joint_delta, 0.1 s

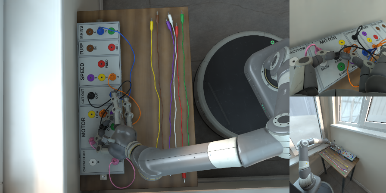R joints -43 40 -51 91 -34 46 148, 745 -101 70, 38 -66 -65, -79 -60 14, 13, tips 0 -19 157, 30 124 157, 0 17 160, -30 125 157. Torso joints 506. Base. Camera 614 12 1373, -4 -11 -99, -90 43 -1

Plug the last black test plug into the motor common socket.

R545478541474520535418501t500500500m500500500r500500500 B500500500
